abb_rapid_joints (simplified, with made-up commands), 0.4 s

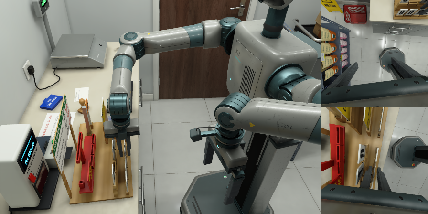R joints 85 13 -97 88 -95 82 -6, 609 15 86, 0 0 -100, -99 14 0, 20. L joints -18 122 23 138 112 -70 55, 385 354 284, 0 0 -100, 0 -100 0, 128. Torso joints 821. Base. Camera 674 746 937, -21 -73 -64, -96 27 1
T_ROB_R: MoveAbsJ [85.2,12.6,-96.9,88.0,-94.5,81.9,-6.2], v10, fine, tool0;
T_ROB_R: g_MoveTo 19.9;
T_ROB_L: MoveAbsJ [-18.3,121.6,23.2,137.7,112.3,-69.5,55.2], v10, fine, tool0;
T_ROB_L: g_MoveTo 128.0;
Set_torso [821.1];
Set_base [0.0,0.0,0.0];

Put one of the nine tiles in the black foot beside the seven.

T_ROB_R: MoveAbsJ [84.9,12.5,-97.0,87.8,-94.8,81.7,-6.2], v10, fine, tool0;
Set_base [0.0,0.1,0.0];
